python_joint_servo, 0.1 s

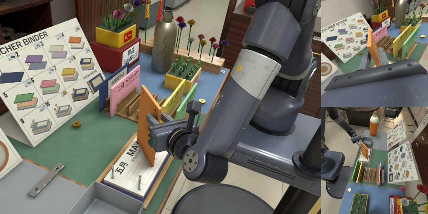R joints -73 53 96 -62 91 -28, 345 259 192, 73 -65 -22, -66 -75 0, 26. Torso joints 509. Base. Camera 158 784 621, 26 -77 -58, -91 -40 11
arm.servo_j([-1.275, 0.929, 1.676, -1.089, 1.587, -0.487])
arm.gripper.move(0.026)
torso.move(0.509)
base.move(0.000, 0.000, 0.000)

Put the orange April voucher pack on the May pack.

arm.servo_j([-1.300, 1.040, 1.633, -1.138, 1.726, -0.427])
